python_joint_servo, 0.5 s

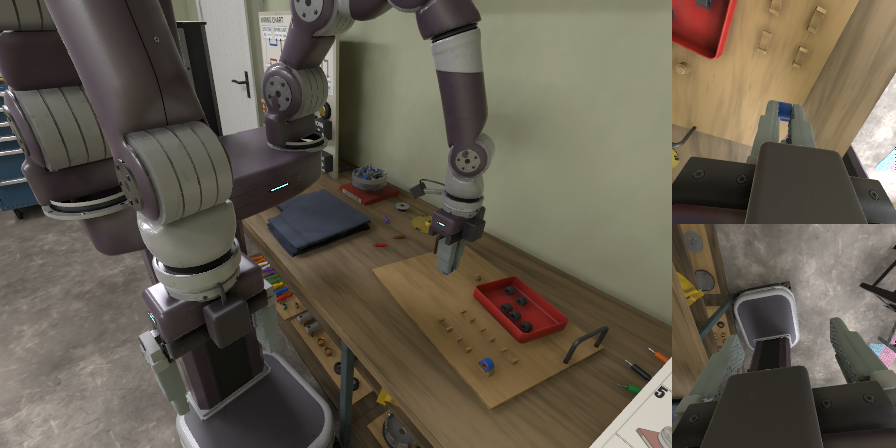R joints -3 14 26 114 0 25 3, 376 -171 235, 0 0 -100, 0 -100 0, 94. L joints 16 26 41 94 1 19 -25, 401 284 145, 0 0 -100, -15 -99 0, 14. Torso joints 796. Base. Camera 627 -252 555, -61 60 -51, 70 72 1
right.servo_j([-0.056, 0.253, 0.462, 1.991, 0.001, 0.438, 0.055])
right.gripper.move(0.094)
left.servo_j([0.275, 0.456, 0.707, 1.643, 0.012, 0.331, -0.438])
left.gripper.move(0.014)
torso.move(0.796)
base.move(0.000, 0.000, 0.000)

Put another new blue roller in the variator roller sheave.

right.servo_j([-0.056, 0.253, 0.462, 1.991, 0.000, 0.437, 0.056])
left.servo_j([0.618, 0.308, 0.780, 1.834, -0.010, 0.223, -0.550])
left.gripper.move(0.000)
